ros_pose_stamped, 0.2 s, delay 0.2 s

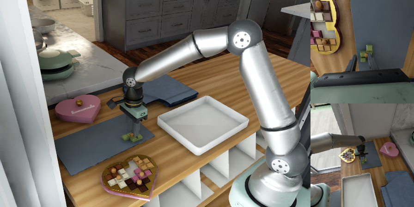R 273 -463 63, 1 1 -100, -1 -100 -1, 33. Base. Camera 741 166 695, -57 -62 -54, -76 64 6
pose: {position: {x: 0.2730, y: -0.4628, z: 0.0628}, orientation: {x: -1.000, y: 0.004, z: -0.004, w: 0.003}}
gripper: {position: 0.0333}
base: {forward: 0.0000, left: 0.0000, turn_left: 0.000}

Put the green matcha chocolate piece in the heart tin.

pose: {position: {x: 0.2658, y: -0.4774, z: 0.0529}, orientation: {x: -1.000, y: 0.004, z: 0.001, w: -0.001}}
